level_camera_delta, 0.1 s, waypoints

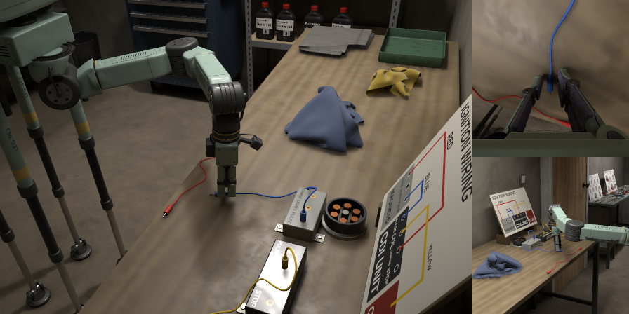R -58 679 830, -6 100 0, 7 0 -100, 27. Base. Camera 712, -3 58 81, 100 5 0

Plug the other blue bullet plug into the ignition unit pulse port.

R499513500500500499500 B500500500
